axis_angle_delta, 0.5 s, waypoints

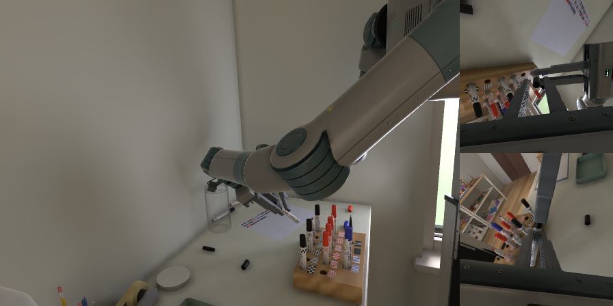R 421 -125 148, -21 82 -53, 80 -17 -58, 15. L 451 -95 179, -58 -46 -67, 15 -87 47, 33. Base. Camera 475 742 530, 12 -97 -21, -99 -11 -8

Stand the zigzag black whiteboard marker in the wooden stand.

right position: 0.0 0.0 0.0; rotation: -0.46 0.75 -0.48 0.1; gripper: 1.0
left position: -0.7 -0.5 -0.8; rotation: 0.08 0.14 0.99 0.4
base: 0.0 0.0 0.0
